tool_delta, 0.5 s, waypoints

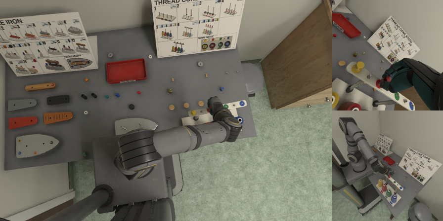R 183 873 184, -1 100 1, -3 -1 100, 8, tips 13 30 104, 18 51 105, 4 51 106. Base. Camera 1095, 0 98 20, 100 0 0

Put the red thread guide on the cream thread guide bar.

R502497508497490500492t501516494i499492496m500493497 B501499500
